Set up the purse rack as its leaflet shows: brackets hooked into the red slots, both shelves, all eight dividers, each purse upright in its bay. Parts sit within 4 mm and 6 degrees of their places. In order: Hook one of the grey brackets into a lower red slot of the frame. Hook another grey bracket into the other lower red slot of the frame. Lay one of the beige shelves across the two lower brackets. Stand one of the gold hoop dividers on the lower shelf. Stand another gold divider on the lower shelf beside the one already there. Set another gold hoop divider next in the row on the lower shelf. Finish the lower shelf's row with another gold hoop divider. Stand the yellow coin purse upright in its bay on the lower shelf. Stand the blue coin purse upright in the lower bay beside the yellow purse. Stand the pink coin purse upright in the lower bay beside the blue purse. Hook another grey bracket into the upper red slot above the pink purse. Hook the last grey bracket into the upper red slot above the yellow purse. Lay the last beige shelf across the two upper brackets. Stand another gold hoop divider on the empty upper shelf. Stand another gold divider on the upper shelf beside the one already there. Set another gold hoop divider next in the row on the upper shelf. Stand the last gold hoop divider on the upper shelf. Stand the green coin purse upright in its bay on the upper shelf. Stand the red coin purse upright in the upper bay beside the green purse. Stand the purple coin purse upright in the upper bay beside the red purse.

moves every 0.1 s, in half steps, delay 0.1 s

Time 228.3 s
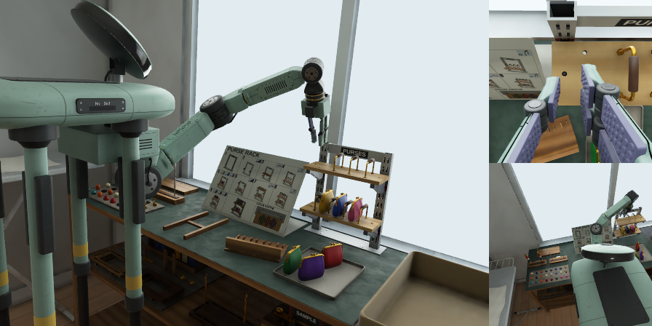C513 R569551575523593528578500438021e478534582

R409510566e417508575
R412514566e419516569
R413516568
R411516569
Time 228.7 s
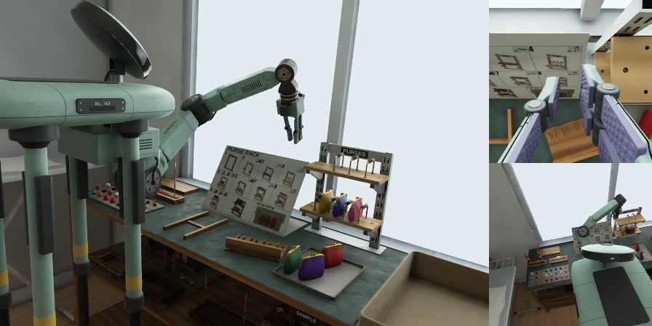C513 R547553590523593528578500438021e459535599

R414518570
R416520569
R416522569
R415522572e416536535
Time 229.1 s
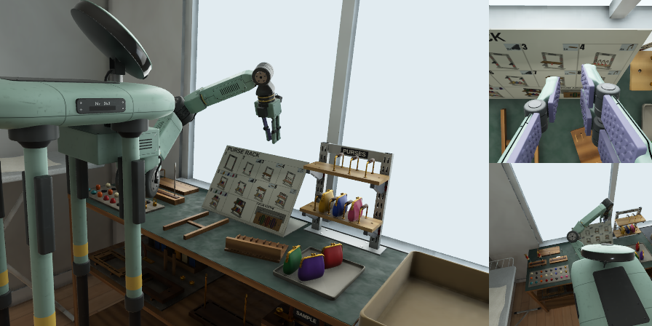C513 R529557604523593528578500437021e440539609

R415524572e417540530
R417526570e420538523
R419526569
R420526568
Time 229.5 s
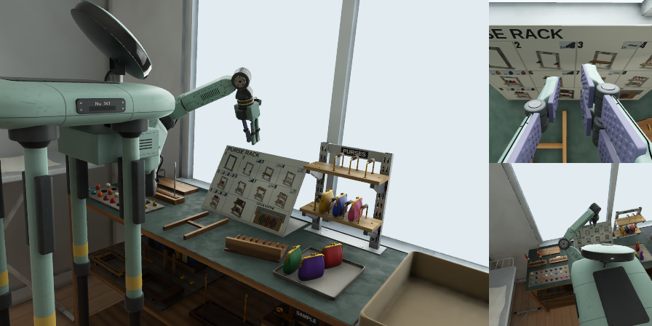C513 R510562620523593528578500438021e421547616

R421528570e411516495
R418530572e410514489
R419528569
R421530570e424522485
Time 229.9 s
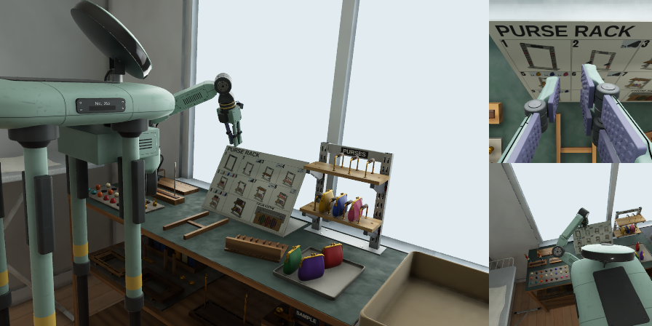C513 R493568634522593528578500438021e402553616

R423530569e427512478
R420532571e432518480
R420534571e443530485
R422534572e452536488
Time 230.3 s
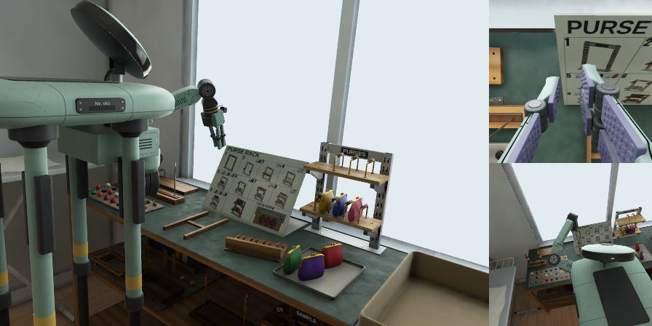C513 R478574647522593528578500438021e386558612

R422534572e456536488
R422534572e461534487
R422534572e466532488
R423536569e472528490
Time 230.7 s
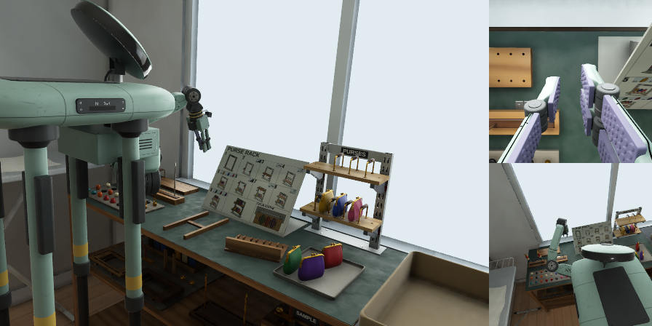C513 R459582665522594527578500438021e376566609

R421536570499498503500e478528492
R422538572e480526491
R422538572e484524494
R424538571
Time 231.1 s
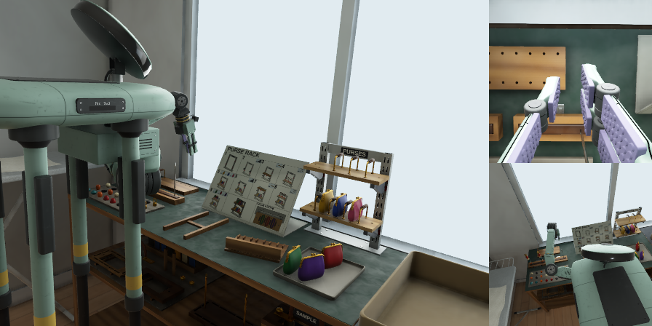C513 R442590680521594527578500438021e371572607

R426536569
R424540571
R424540571
R426538569
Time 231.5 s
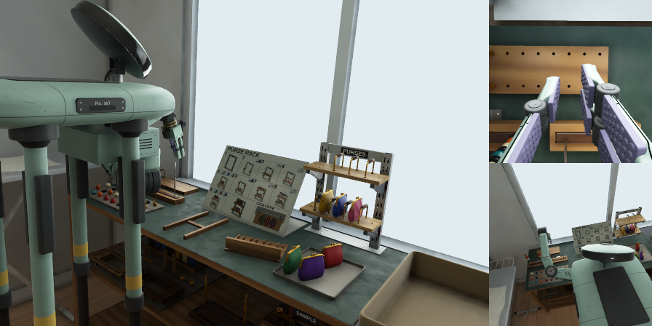C513 R427598693521594526578500438021e369576607

R426540569
R428542568
R428542568
R436538560
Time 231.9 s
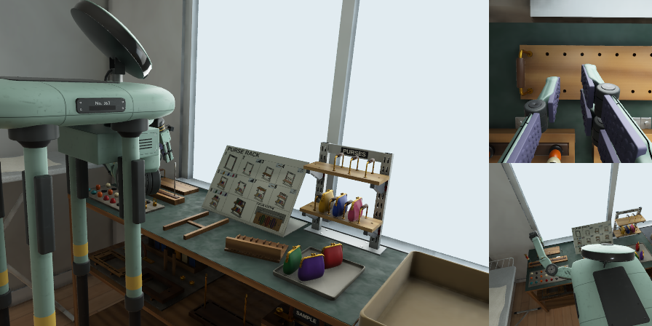C513 R411607707522594526578499438021e373578610

R445532552
R462520537
R479510523
R493504512
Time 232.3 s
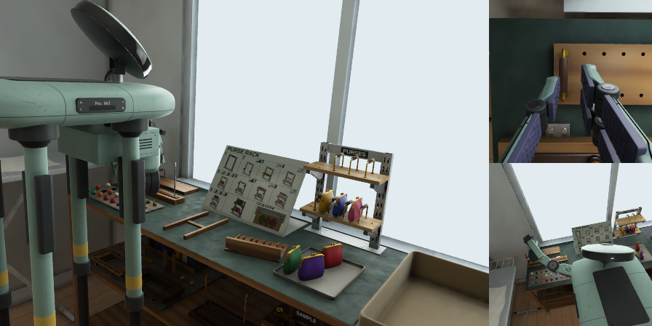C513 R398614719522594526578499438021e381578614

hold
hold
hold
R502508503
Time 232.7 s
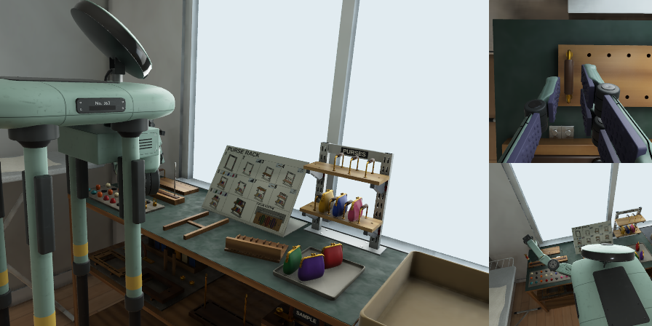C513 R397614719521594527579500438021e382578615

R504518507
R505532508
R505542511
R503546508
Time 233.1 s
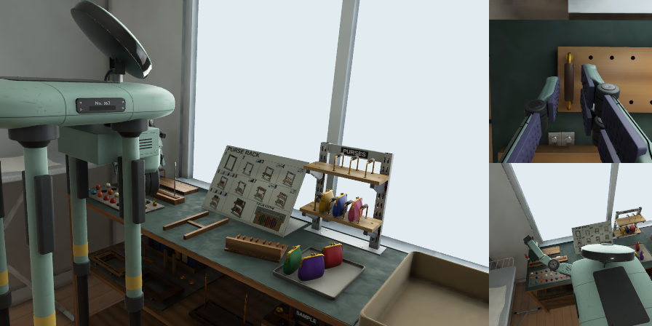C513 R398619721521594527578500438021e383580616

R502542503
R500532500500500500500
R499520498
hold
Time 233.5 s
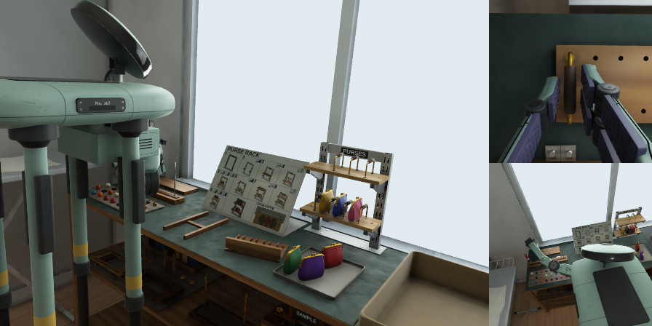C513 R398627722521594527578500438021e383584616

hold
hold
R501500502500500500479
hold
hold
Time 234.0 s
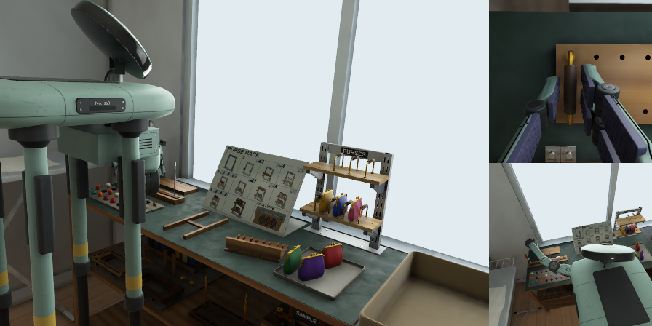C513 R398628721521594527578500438021e383585616

hold
hold
hold
hold
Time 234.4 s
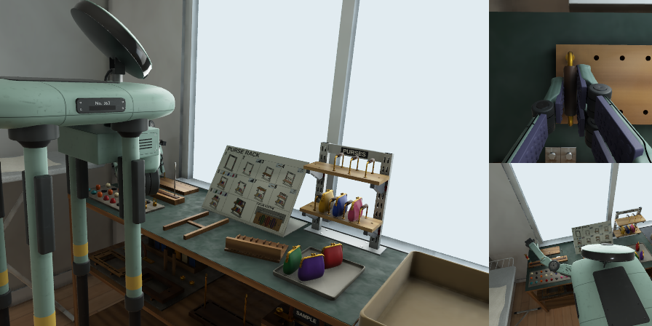C513 R398628722521594527578500438010e383585616

hold
hold
hold
R500496500
R500492500
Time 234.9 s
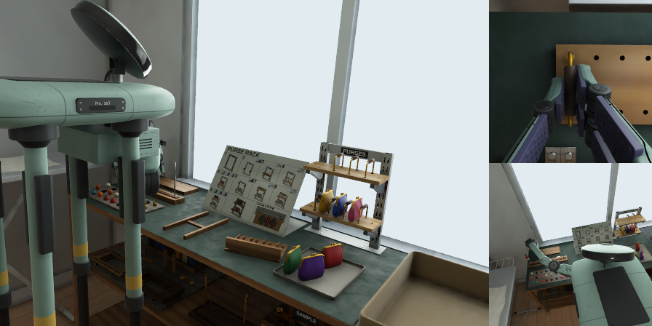C513 R398628722521594527578500438010e383585616

R500484500
R500476500
R499460498500498500500
R500446496500496500500
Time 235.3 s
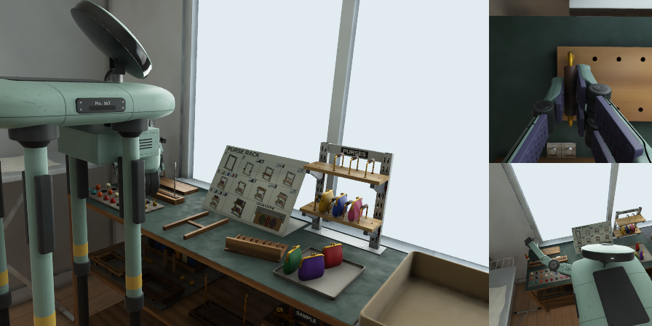C513 R398625722521594527579500438010e384583616

R501426490500490500500
R499414484500484500500
R500408474500478500500
R503404467500476500500
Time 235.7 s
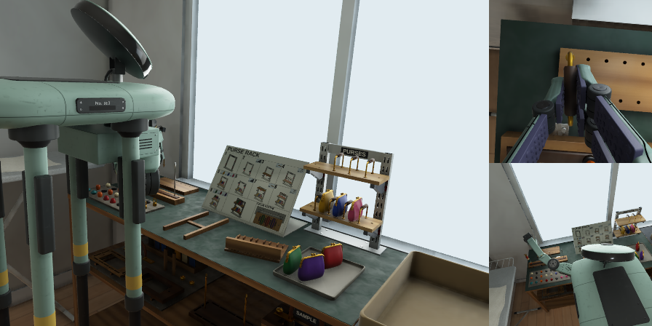C513 R398607719518594529584500446010e382576615

R504404459498474501500e477462479
R507402452497474499500
R509408451499474498500
R510406449499474498500
